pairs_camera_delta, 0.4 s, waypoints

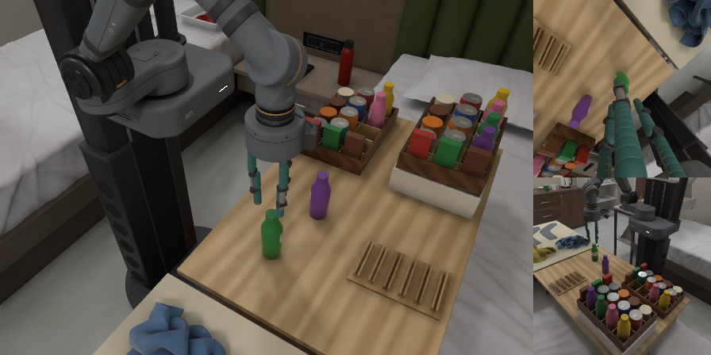R 13 43 822, 0 73 69, -61 54 -57, 47. Base. Camera 1562, 0 -73 -69

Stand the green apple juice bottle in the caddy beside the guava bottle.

position x=-3 y=+3 z=-2 rotation rx=-0.5 ry=+0.5 rz=+0.4 | base forward=+0 left=+0 turn_left=+0.0
